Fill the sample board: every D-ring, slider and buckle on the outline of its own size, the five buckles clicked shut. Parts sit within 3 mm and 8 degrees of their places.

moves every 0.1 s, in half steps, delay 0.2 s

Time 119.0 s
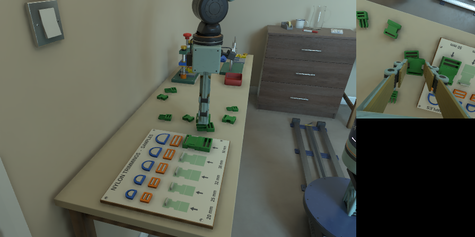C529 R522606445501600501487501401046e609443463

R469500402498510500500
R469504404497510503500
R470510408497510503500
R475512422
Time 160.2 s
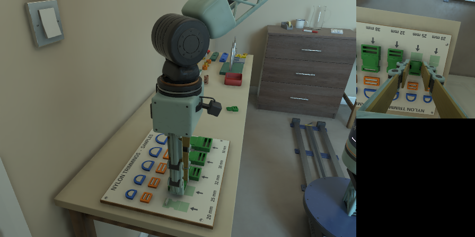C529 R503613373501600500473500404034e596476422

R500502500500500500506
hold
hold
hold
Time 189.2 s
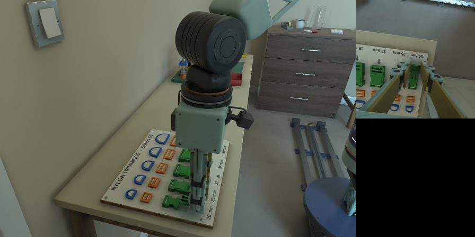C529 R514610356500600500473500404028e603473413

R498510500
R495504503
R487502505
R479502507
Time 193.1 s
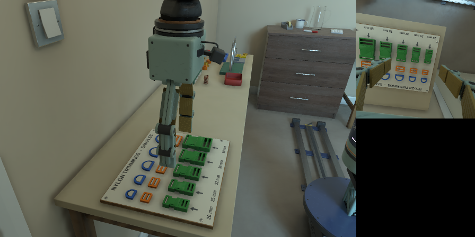C529 R501584375499600499474499403141e602465427

R499498504
hold
hold
hold
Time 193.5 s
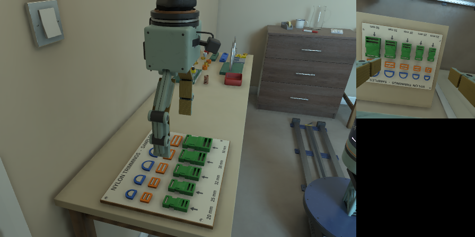C529 R500582378500600500474500403176e602464428

hold
hold
hold
hold
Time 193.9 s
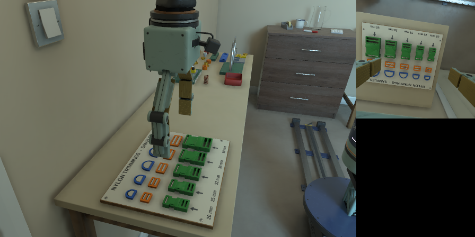C529 R500582378500600500474500403176e601465428

hold
hold
hold
hold
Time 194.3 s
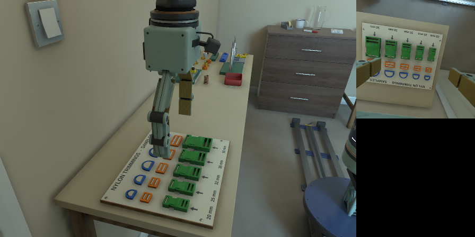C529 R500582378500600500474500403176e601465428

done
